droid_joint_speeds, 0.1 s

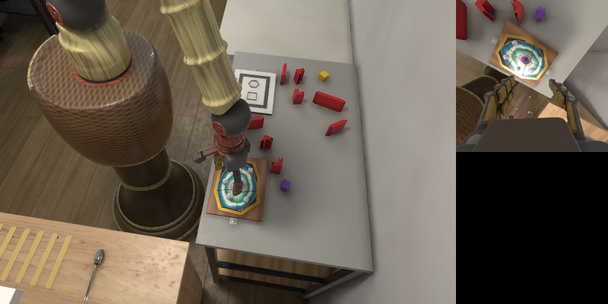R joints 39 15 41 100 -1 24 -62, 402 -299 1018, -1 -1 -100, 42 -91 0, 80. Torso joints 418. Base. Camera 398 -677 1792, 0 51 -86, 100 1 0

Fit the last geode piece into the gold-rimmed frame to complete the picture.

done
